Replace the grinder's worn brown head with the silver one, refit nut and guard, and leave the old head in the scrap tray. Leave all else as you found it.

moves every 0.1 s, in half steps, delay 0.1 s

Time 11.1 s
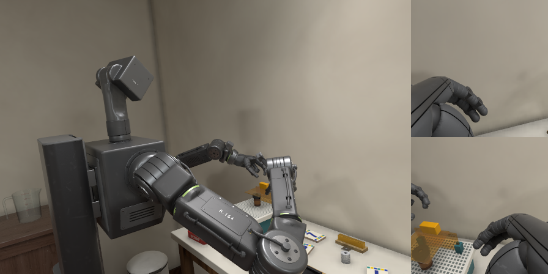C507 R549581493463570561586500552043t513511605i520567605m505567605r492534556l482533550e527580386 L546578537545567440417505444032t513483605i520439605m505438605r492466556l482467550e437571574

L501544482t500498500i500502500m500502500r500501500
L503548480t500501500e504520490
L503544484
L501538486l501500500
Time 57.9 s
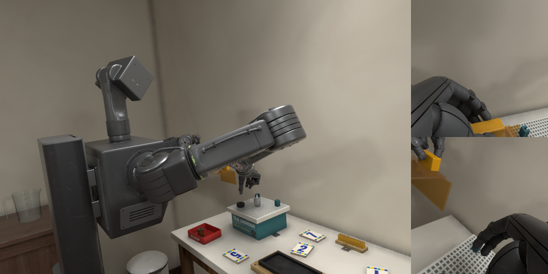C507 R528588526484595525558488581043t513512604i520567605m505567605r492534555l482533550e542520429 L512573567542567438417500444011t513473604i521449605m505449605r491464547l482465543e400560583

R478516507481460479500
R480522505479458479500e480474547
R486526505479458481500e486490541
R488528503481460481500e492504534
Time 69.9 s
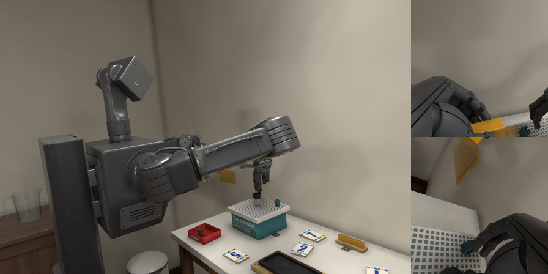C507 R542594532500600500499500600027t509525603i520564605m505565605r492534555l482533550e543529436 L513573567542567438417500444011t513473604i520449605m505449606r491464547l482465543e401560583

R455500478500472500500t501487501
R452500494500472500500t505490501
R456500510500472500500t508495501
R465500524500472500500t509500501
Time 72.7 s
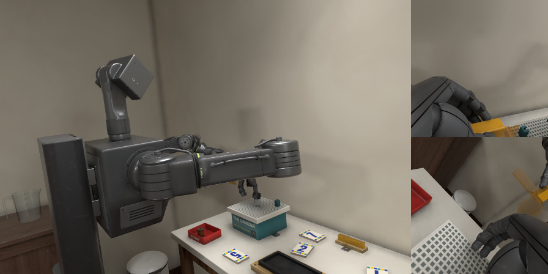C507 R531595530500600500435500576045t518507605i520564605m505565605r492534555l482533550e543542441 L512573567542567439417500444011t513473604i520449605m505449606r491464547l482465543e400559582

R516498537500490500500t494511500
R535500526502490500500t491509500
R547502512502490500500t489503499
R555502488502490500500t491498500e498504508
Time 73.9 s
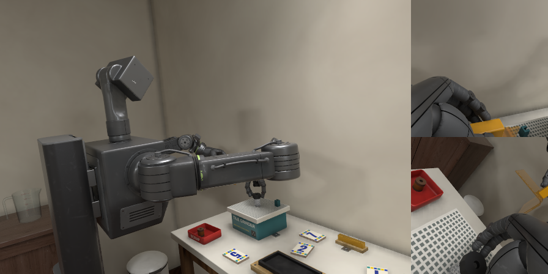C507 R539595526500600500426500568037t512514604i520564605m505565605r492534555l482533550e544544440 L512573567542567438417500444011t512473604i520449605m505449606r491464547l482465543e400559583

hold
Rt501502500i500497500m500497500
Rt501508500i500491500m500492500
Rt501504500i500496500m500496500
Rt500507499i499497499m500497499l500500499 Lt502486495m499508496
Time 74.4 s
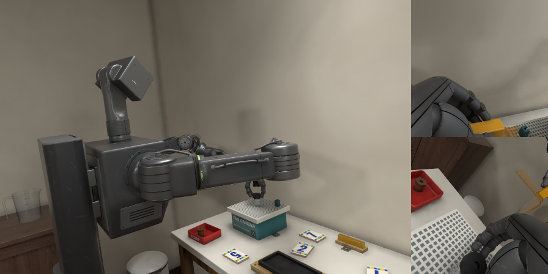C507 R538595526500600500426500568031t513517604i520561605m505561605r492534555l482533550e544544440 L512573567542567438417500444011t512473604i520449605m505449606r491464547l482465543e400559583

Rt501512497i499496498m500496498r500500498l500500498
Rt501511498i499496499l501500498
R498498498500502500500t500508499i500497500m500497500r500500497l501501498
R498498498500516500500t500510498i500496499m500497499l501501498 Lm500506497
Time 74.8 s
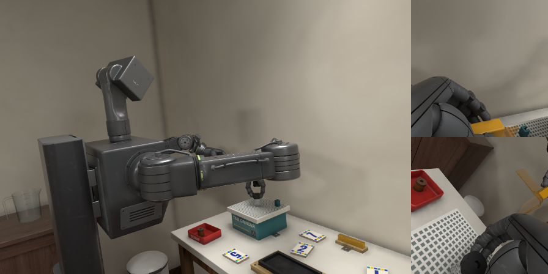C507 R539595526500600500426500568025t513521604i520558605m505558604r492534554l482533548e544544440 L512573567542567438417500444011t513473604i520449605m504449605r491464547l482465543e400559583

R500498498500534500500t501512497i499495499m500495499r500500498
R500498498500564498500t501513497r500500498l500500498e508470462 Le504504500
R500498498500590498500t502515496i499494499m499493498r500500498
R500498500502610498500t501516496i499492499r500500498l500500498
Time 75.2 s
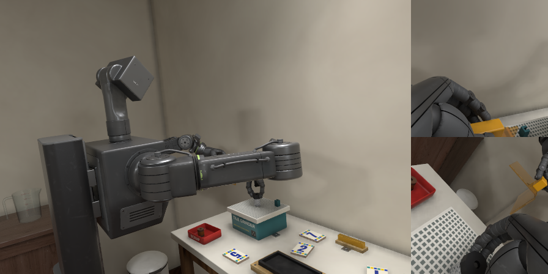C507 R539595526501600499443501582024t513521604i520558605m506558605r492534551l482533546e545540435 L512573567542567438417500444011t513473604i520449605m505449605r491464547l482465543e400559583

R500498498502618500500t501518495i499491498m500492497r500500498e493406478
R498498498504618502500t501520494i499490497m500491497r500501498l500501498e488414497
R498498498504616502500
R498498498504618502500
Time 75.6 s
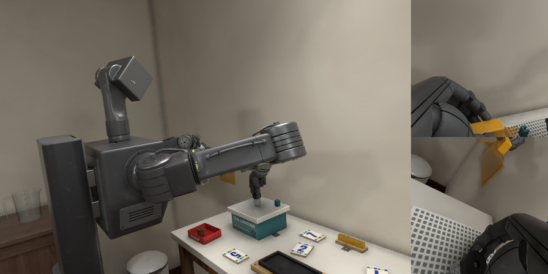C507 R539595526501600498502502600023t512521604i520557605m506558605r492534548l482534544e543527433 L512573567542567438417500444011t513473604i520449605m505449605r491464547l482465543e400560583

R500498498504620500500r499501499l500501499
R502496498504624498500
R502496498504624498500t507519494i498492498m499489496e479492573
R504496498502626498500e468484590
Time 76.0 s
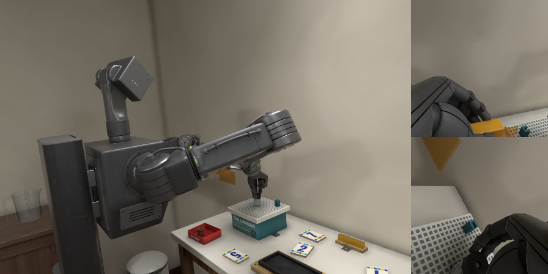C507 R538595526499600498562502578023t509522604i521556605m506559605r491535547l482535542e541524440 L512573567542567438417500444011t513473604i520449605m505449605r491464547l482465543e400560583

R502498498502624498500t508519494r500501499e449460606
R502498496500624498500e429442615
R502498496500624498500e413436618
R502496494500624498500e411454612
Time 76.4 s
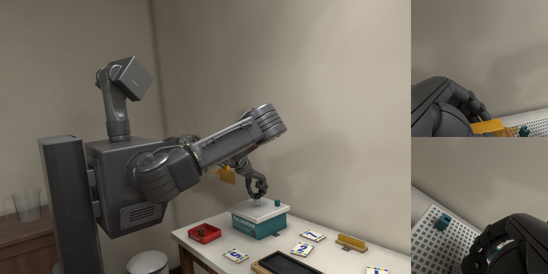C507 R538595526499600499597501522023t509522604i521556605m506559605r491536547l482535542e532516457 L512573567542567438417500444011t513473604i520449605m505449605r491464547l482465543e400559583

R502496494500622498500t511519494e416476600
R500494496500590498500t513520494i497491498
R498496502500554498500t514520493m500494498
hold
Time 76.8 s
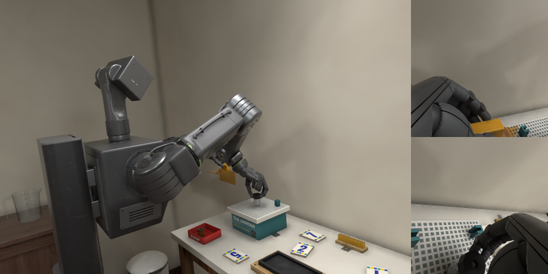C507 R539595525499600500595500468021t506522603i521556605m505555604r491536547l482535542e523513467 L512573567542567438417500444011t513473604i520449605m505449605r491464547l482465543e401559583

Rt518520494i497491497
hold
hold
Rt514516496i498492498
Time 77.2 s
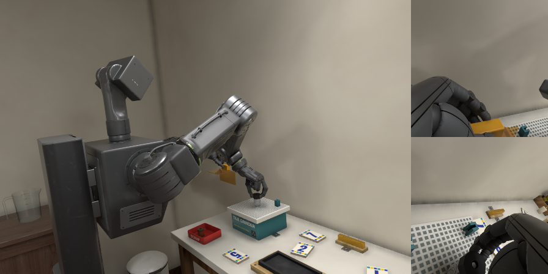C507 R539595526500600499591499458021t504523603i521557605m506557604r491536547l482535542e521514470 L512573567542567438417500444011t513473604i520449605m505449605r491464547l482465543e400559583

R500496500502498502500t506506499i499497499m500497499
Rt500499500i500501500m500501500
R500494500t501499500
R498482498t502498500i500502500m500502500
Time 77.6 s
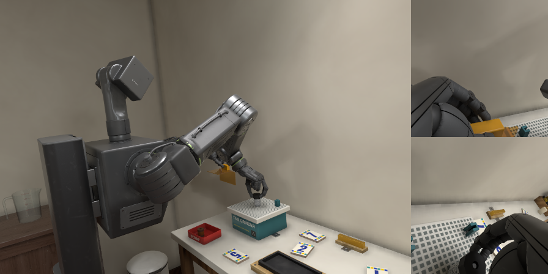C507 R539594526500600500591500459023t503522603i521558605m506558604r491536547l482535542e521513470 L512573567542567438417500444011t513473604i520449605m505449605r491464547l482465543e400559583

R500466494504498502500t502498500i500502500m500502500e497476486
R503458484512488501500t502494500i500505500m500505500r500500501l500500501
R507456472522478501500t505490501i500509500m500509500r500499503l500499503
R508460464528470501500t506492501i499507500m500507500r500497504l501497503
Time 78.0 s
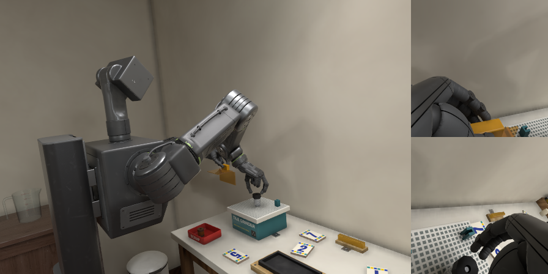C507 R539589525500600505593502464036t506515603i521564605m506564605r491536548l481535543e522508464 L512573567542567438417500444011t513473604i520449605m505449605r491464547l482465543e400559583

R510464458532466503500t506495501r500499505l500499503
R510470454532464503500r500500503l501498503e545474392
R510476452532462503500t502500500r500500502e553494382
R510484450532462503500m500500501r500500502l501499502e560518373
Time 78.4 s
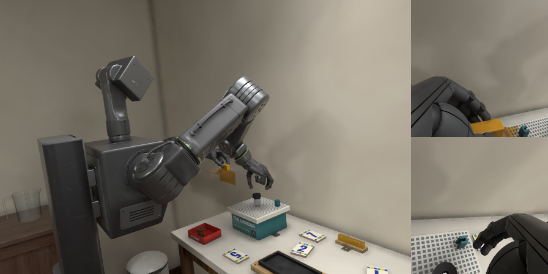C507 R541584519497598520598507480044t511510604i520567605m506568605r492534552l482532547e527502452 L512573567542567438417500444011t513473604i520449605m505449605r491464547l482465543e400559583

R512490447532462503500e560538365
R512496445532462503500r500500502l500500501e558554359
R513498443534464502500e548566356
R513498443534464502500l500500501e534566358
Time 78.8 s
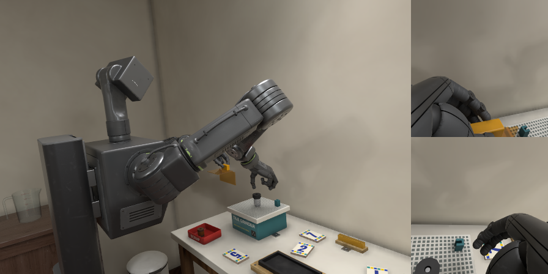C507 R543583512490593535599510503044t512511604i520567605m506568606r492534554l482532549e536506431 L512573567542567438417500444011t513473604i520449605m505449605r491464547l482465543e400559583

R513498441534464502500r500500501l500501501e522574355
R513498443532464503500e510580357
R513498443532464503500 Lt501486496i499508497m500506498
R515498443532464503500
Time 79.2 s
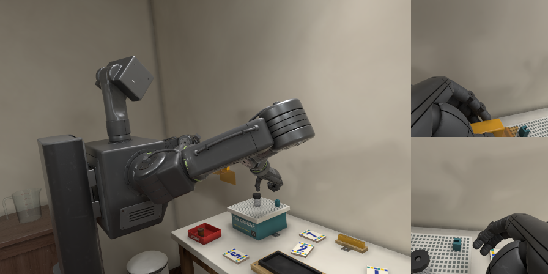C507 R545582504480585549597509525044t512511604i520567605m506568606r492534555l482533550e541518408 L512573567542567438417500444011t513473604i520449605m505449605r491464547l482465543e400559583

R513500443534464500500e475574381
R514500445532464501500e469568393
R514500449530468501500e468558413
R510498463522478501500e476536445
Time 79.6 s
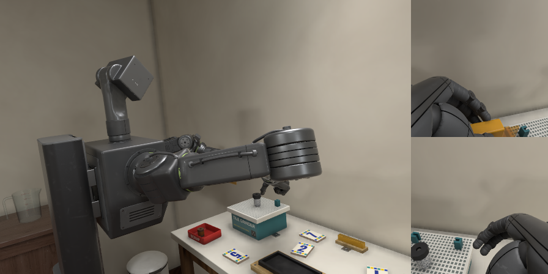C507 R547582495468576557589504545044t512511604i520567605m506568606r492534555l482533550e538529388 L512573567542567438417500444011t512473604i520449605m505449605r491464547l482465543e400559583

Re487518473 L502498496
R502498492506494500500 L521498479
L546496456
L573494431
